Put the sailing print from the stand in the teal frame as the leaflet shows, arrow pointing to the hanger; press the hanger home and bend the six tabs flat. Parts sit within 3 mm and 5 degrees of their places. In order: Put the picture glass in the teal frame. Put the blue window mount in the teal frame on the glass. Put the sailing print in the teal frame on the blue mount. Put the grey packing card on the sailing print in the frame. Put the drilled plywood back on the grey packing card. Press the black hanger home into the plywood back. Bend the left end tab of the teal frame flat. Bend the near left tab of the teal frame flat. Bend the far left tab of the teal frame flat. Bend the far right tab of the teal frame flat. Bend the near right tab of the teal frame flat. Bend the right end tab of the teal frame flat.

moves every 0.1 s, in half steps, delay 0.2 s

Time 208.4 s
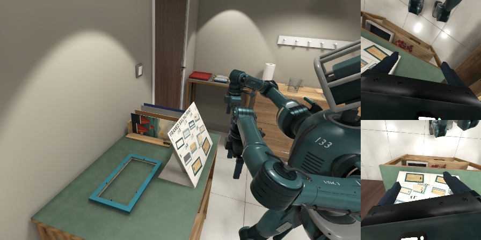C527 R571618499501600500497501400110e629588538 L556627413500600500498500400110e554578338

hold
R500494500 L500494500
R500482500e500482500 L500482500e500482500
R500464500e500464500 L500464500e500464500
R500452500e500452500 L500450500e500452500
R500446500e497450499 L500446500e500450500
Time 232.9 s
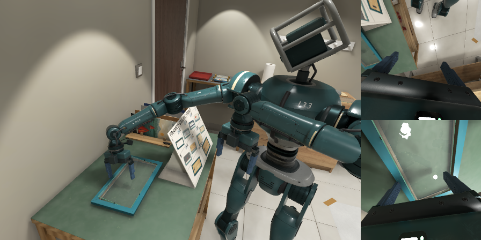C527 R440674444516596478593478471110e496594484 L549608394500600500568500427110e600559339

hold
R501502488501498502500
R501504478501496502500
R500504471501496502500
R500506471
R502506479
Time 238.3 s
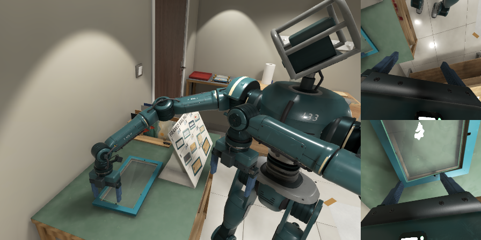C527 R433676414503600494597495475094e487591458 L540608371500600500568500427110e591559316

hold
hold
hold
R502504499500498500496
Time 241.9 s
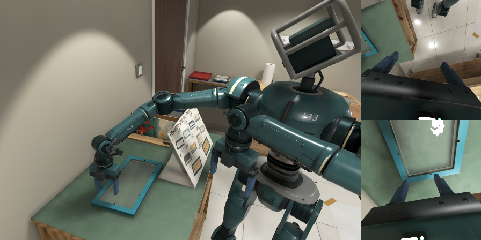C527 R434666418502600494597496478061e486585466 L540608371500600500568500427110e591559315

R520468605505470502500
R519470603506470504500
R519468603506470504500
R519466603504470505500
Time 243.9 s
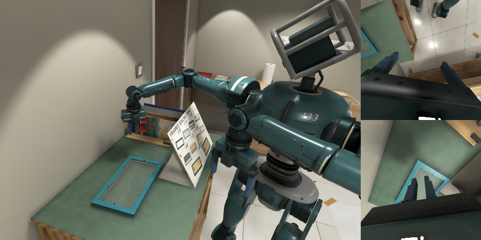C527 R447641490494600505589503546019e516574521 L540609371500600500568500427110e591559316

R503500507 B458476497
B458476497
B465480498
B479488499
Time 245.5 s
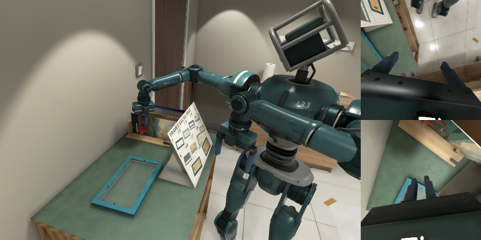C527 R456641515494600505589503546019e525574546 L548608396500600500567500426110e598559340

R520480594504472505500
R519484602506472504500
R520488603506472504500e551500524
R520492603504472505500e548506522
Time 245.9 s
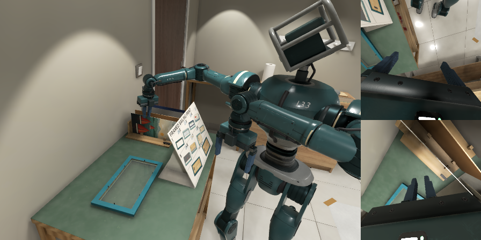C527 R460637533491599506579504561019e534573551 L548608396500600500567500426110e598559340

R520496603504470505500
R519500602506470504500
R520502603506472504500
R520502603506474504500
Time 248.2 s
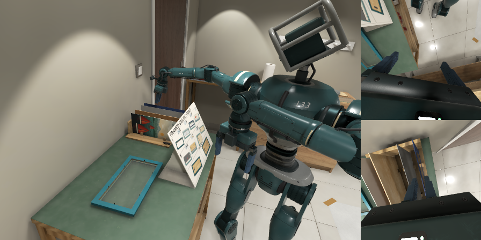C527 R471639591481598507533500594019e549576558 L548608396500600500567500426110e598559340

R501572502497500488500
R501564502499500494500
R501546502e487524491
R500524500e494516496
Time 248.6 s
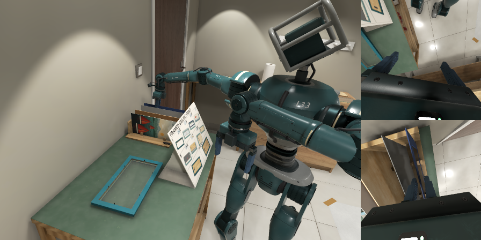C527 R471652591492600503533500595019e540579554 L548608396500600500567500426110e598559340

hold
hold
R500500500500500500481
hold
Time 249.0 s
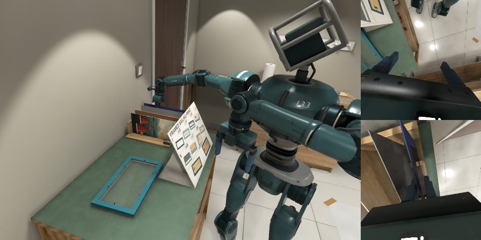C527 R471656591492600503532500595019e538582553 L548608396500600500567500426110e598559340

hold
hold
hold
hold
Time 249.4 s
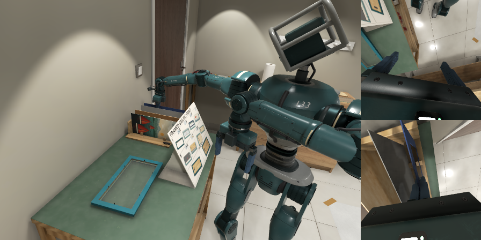C527 R471656591492600503532500595001e538582553 L548608396500600500567500426110e598559340

R502466499
R502430499
R506404499
R511396499
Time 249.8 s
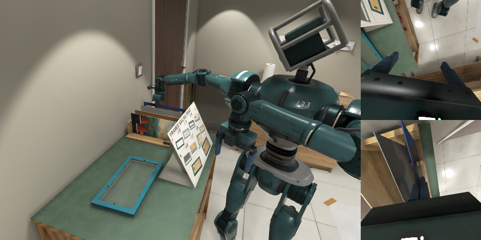C527 R471652591492600503532500595000e539581554 L548608396500600500567500426110e598559340

R514392496500502500500
R514392491497504499500e525472506
R510394480497508499500e520476504
R504400467499512498500
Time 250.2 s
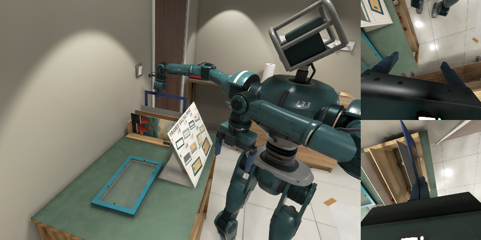C527 R473630590492600504533499594000e544573556 L548608396500600500567500426110e598559340

R489416443499518498500
R477436423499524498500
R466462405499528498500
R465480399499530498500
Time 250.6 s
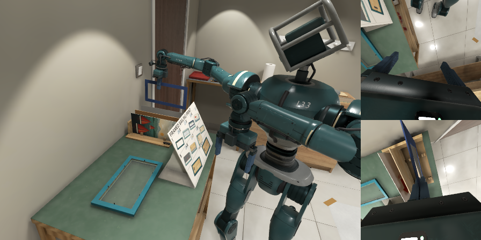C527 R472610582492600504543500590000e547567557 L548608396500600500567500426110e598559340

R467494394497532499500e476506491
R474502393497532499500e476510491
R479508390497532499500e473508490
R486512391499532498500e475504490
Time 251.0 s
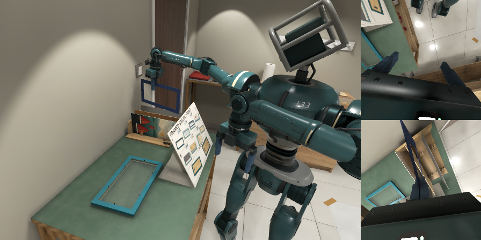C527 R465606560493600506562500578000e543566555 L548609396500600500567500426110e598559340

R491516392499532498500e470508488
R493520391499532498500
R493526393497532499500
R496530393497532499500
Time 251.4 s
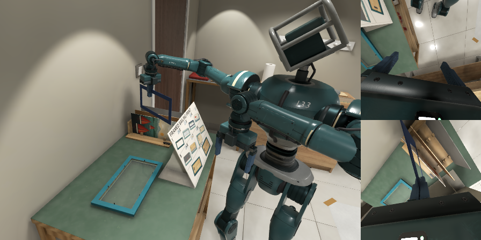C527 R463609538495600508578499562000e537567553 L548608395500600500567500426110e598559340

R497532395500532500500
R497536395500534500500
R498540397499534498500
R499542399497532499500
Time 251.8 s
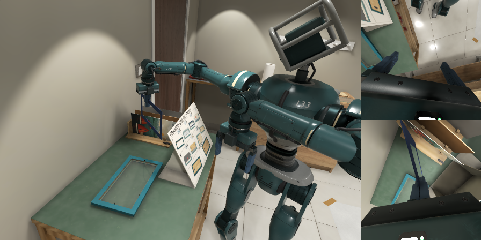C527 R462615516496600509590500543000e529569548 L548608396500600500567500426110e598559340

R500544398497532499500
R503546399499532498500
R505548398499532498500
R505548398500530500500
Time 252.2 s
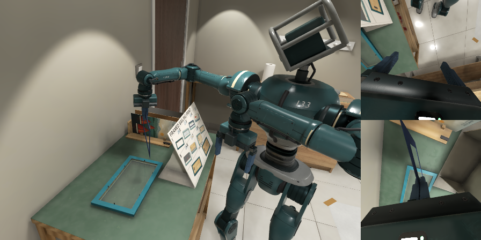C527 R462624494498600509598500520000e519572541 L548608396500600500567500426110e598559340

R507548402500530500500
R507548404499532498500
R508554405499532498500
R509560412500532500500
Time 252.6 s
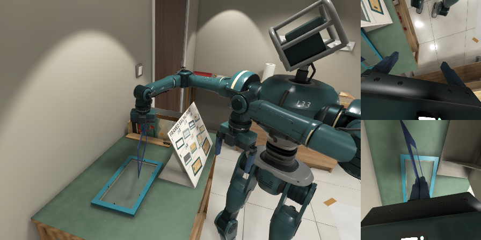C527 R463635473500600509600500498000e508577529 L548608396500600500567500426110e598559340

R508562437500530500500
R506556462500524500500
R503532483498514501500
hold
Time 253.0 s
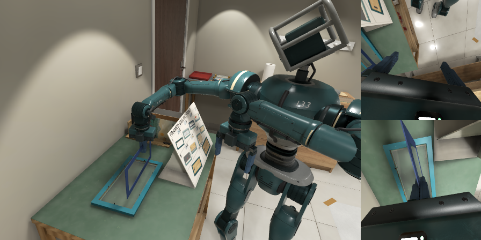C527 R464647458502600510597500476000e501584517 L548608395500600500567500426110e598559340

R500500500
hold
R500500500
R509502496499500494500
R518506491498500490500
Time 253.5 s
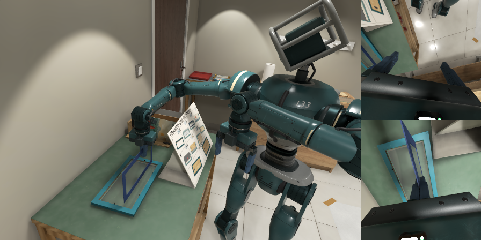C527 R465650456502600509596500472000e501586515 L548608396500600500567500426110e598559340

R516510492498500490500e499500498
R512514497497500493500e500500500
R506516499497500493500e499500498
R503518501497500495500
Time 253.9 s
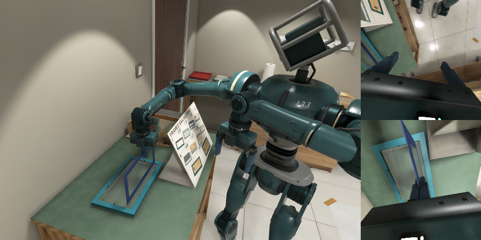C527 R467651455507599507596495472000e501586514 L548609396500600500567500426110e598559340

R499512503498500496500
R500506504500500496500
R498506501501500493500
R495510498501500488540
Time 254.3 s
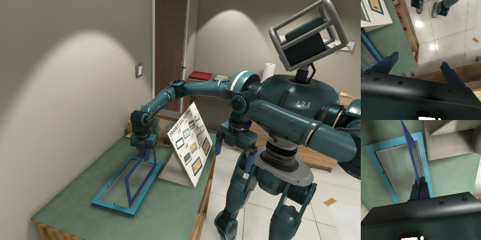C527 R468654455511599506596491472000e501587514 L548608395500600500567500426110e598559340

R490510498499500483540
R487506500495500480540
R484504503494500478540
R483506506492500479540
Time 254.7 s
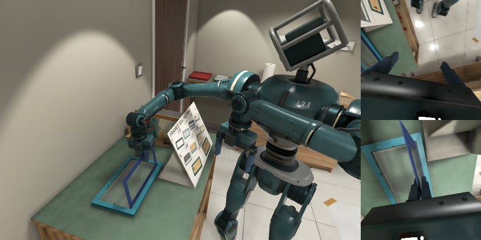C527 R467656455520598506594483472010e500588511 L548608395500600500567500426110e598559340

R486506502496500486540
R492506502500500496540
R492504502502500504540
R488506503502500508540
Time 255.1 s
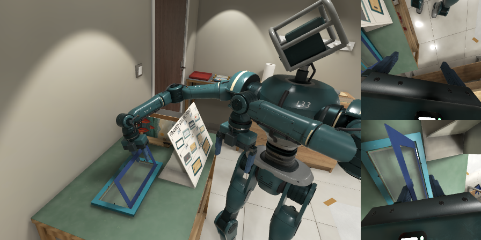C527 R464657456533594502591468473046e498590505 L548608396500600500567500426110e598559340

R486508504502500508540
R486510504503500507537
R486512504503500507500
R486512504502500508500
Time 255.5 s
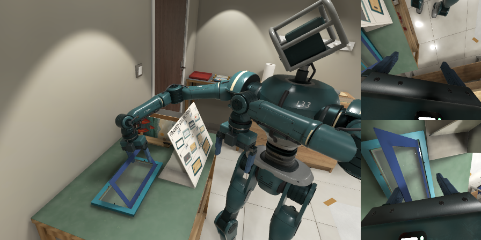C527 R462658456530595503592472473082e498590505 L548608396500600500567500426110e598559340

R486516504502500508500
R486518504503500507500
R488522503503500507500
R490522502502500508500
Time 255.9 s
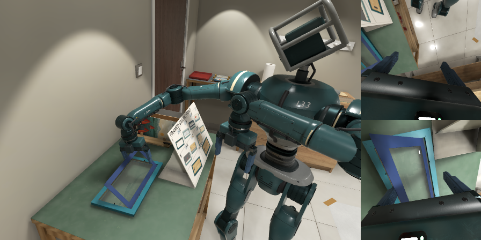C527 R459661457525597505593477473110e498591504 L548608396500600500567500426110e598559340

R490522502501500506500
R488520503501500506500
R485524505502500508500
R485528505503500507500
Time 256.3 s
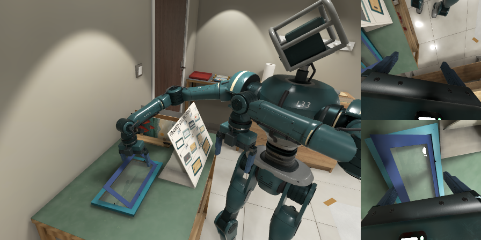C527 R457665458520598506594483472110e498592503 L548608396500600500567500426110e598559340

R485530505503500507500
R486530504502500508500
R486530504502500508500
R486528504501500506500
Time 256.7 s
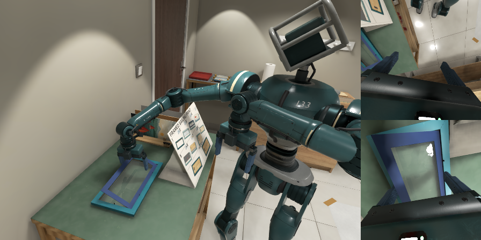C527 R453671459515599508595488472110e498594502 L548608396500600500567500426110e598559340

R488520503502500504500
R490512502
R492504502
R494500501
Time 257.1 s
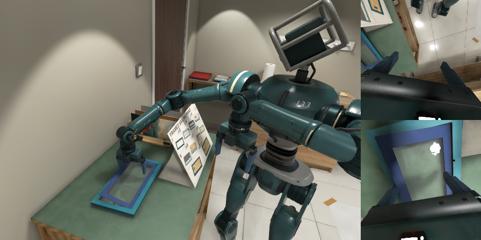C527 R451676460511599509596492472110e498596500 L548608396500600500567500426110e598559340

R494500501
R492500502
R490502502501500506500
R488504503502500510500
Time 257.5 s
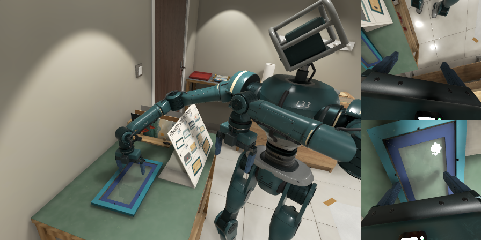C527 R449677460511599509596492472110e498597498 L548608396500600500567500426110e598559340

R493504503
hold
hold
R501468506500498500460
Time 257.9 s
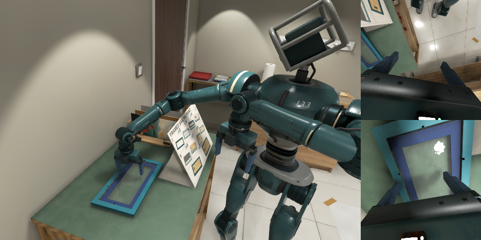C527 R447678461506599510596497472110e498597498 L548608396500600500567500426110e598559340

R501438517500492500460
R503432543501480502460
R506446564502468504460
R507458576502462504460
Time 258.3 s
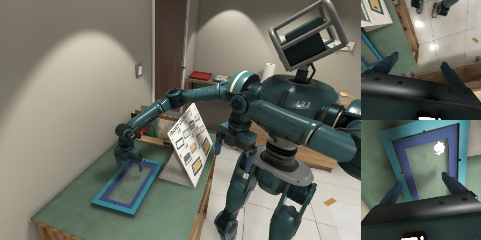C527 R447672462506599511597497474099e498594502 L548608395500600500567500426110e598559340

R506464579501462502460
R507466581503462501460
R507464581503462501460
R508462582504462503466
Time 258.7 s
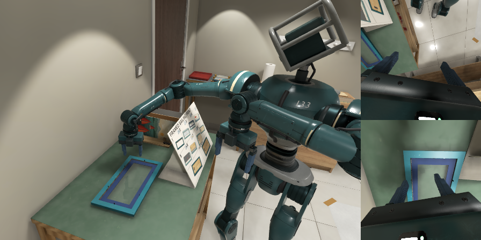C527 R448662477501599512600499499063e502587517 L548608396500600500567500426110e598559340

R508460582504462503500
R507460581502462504500
R507460581501460502500
R507460581503460501500
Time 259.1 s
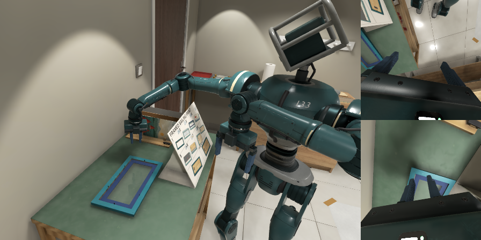C527 R450654494496599514596500527027e509580530 L548608396500600500567500426110e598559340

R506460579504462503500
R506462579502462504500
R507464581502462504500e550476540
R508468582504462503500
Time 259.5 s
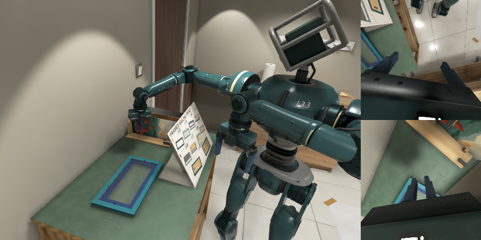C527 R451645510491599514585500553020e518573540 L548608396500600500567500426110e598559340

R509472584504462503500
R509478589504460503500
R509484589502460504500
R509494584502462504500
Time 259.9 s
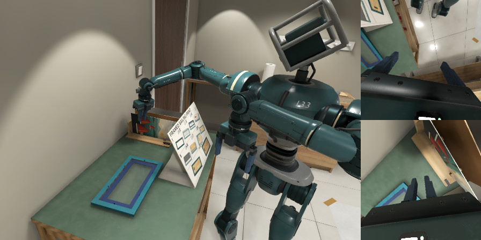C527 R453638528486598512567501574020e528568548 L548608396500600500567500426110e598559340

R506502574504464503500
R503510549503468501500
R502514528503474501500
R501510511501486502500
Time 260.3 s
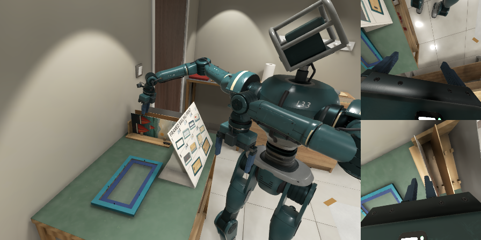C527 R455637545482598508544501590020e536564552 L548608396500600500567500426110e598559340

hold
R500500500500500500500
hold
R500504500501500497500
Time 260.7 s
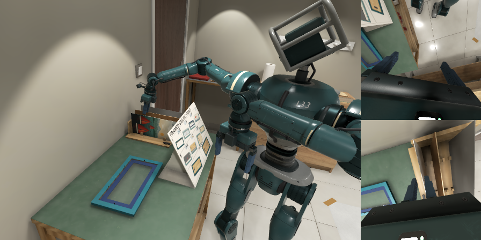C527 R455638549480598507533500594020e537564553 L548608396500600500567500426110e598559340

R502518499504500489500
R503534501505500482500
R502558504506500480500
R502574508505500482500
R501570506
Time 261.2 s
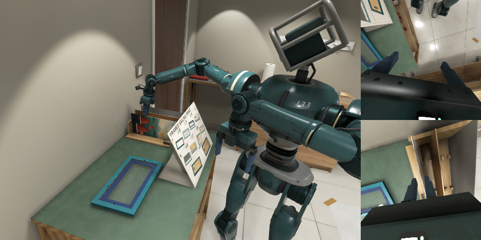C527 R456642549487599509533496594020e533566551 L548608396500600500567500426110e598559340

R503552505503500496500
R502528504
hold
hold
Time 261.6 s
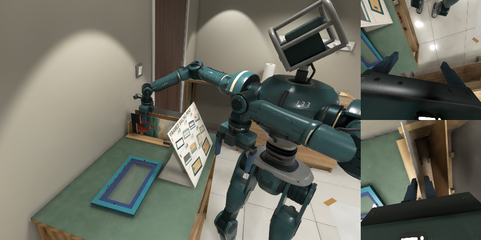C527 R456655550495599511532491594020e526569546 L548608396500600500567500426110e598559340

R500500500500500500480
hold
hold
hold
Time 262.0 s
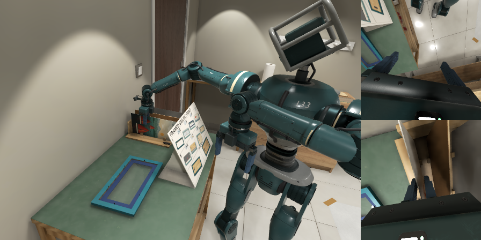C527 R456657550495599512532490594015e525570546 L548608396500600500567500426110e598559340

hold
hold
R498466492501502502500
R493438481501506502500
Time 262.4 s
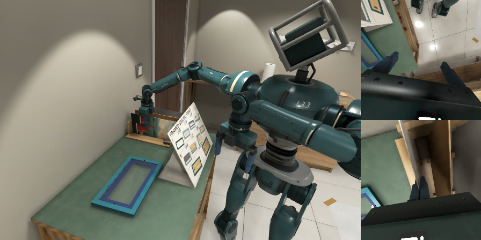C527 R456657550495599511532491594001e525570546 L548608395500600500567500426110e598559340

R480438448498518501500
R469462415496530500500
R465482404498536501500
R471492405498540501500
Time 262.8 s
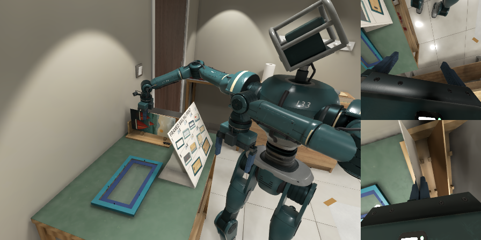C527 R454647546495599512538491592001e527568547 L548608396500600500567500426110e598559340

R479494408498540501500
R488492413498540501500
R496490413498538501500
R504490414498538501500
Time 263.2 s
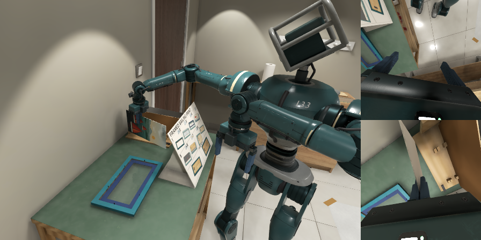C527 R448645526497599512561492579001e519573541 L548608396500600500567500426110e598559340

R508492414498540501500
R514494414498540501500
R519496414498540501500
R522498415498538501500
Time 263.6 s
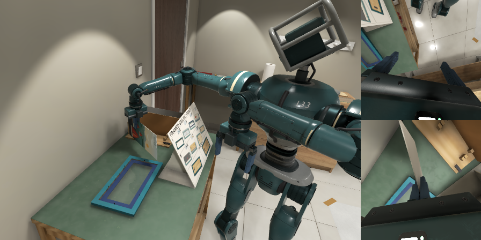C527 R448643508499599512581494558001e514576536 L548608396500600500567500426110e598559340

R523500414498538501500
R525500413498540501500e475508470
R525500413498540501500e476506467
R527498412498540501500
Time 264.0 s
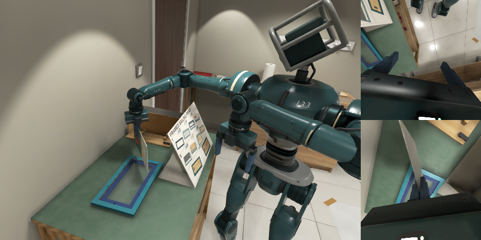C527 R453643490500599511594496534001e509578531 L548608396500600500567500426110e598559340

R531502412500540500500
R534502413498540501500
R533510420498538501500
R529520431498538501500
